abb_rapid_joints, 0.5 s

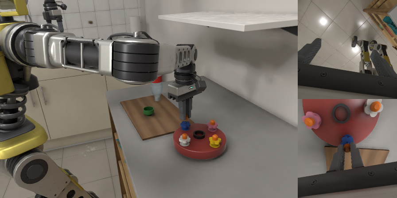R joints 81 84 -91 104 -94 80 -60, 371 -440 88, 0 0 -100, -98 18 0, 15. L joints -9 122 18 99 122 -92 17, 374 402 323, 0 0 -100, 0 -100 0, 110. Torso joints 423. Base. Camera -189 -830 450, 65 65 -40, 68 -73 -7
T_ROB_R: MoveAbsJ [80.6,84.5,-91.3,104.0,-93.7,79.8,-60.0], vmax, fine, tool0;
T_ROB_R: g_MoveTo 14.7;
T_ROB_L: MoveAbsJ [-9.3,121.6,18.4,99.2,122.0,-91.6,17.5], vmax, fine, tool0;
T_ROB_L: g_MoveTo 110.0;
Set_torso [423.3];
Set_base [0.0,0.0,0.0];

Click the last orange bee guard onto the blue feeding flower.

T_ROB_R: MoveAbsJ [79.5,84.2,-91.9,103.6,-94.2,78.2,-60.0], vmax, fine, tool0;
T_ROB_R: g_MoveTo 0.0;
Set_base [0.1,0.0,0.0];
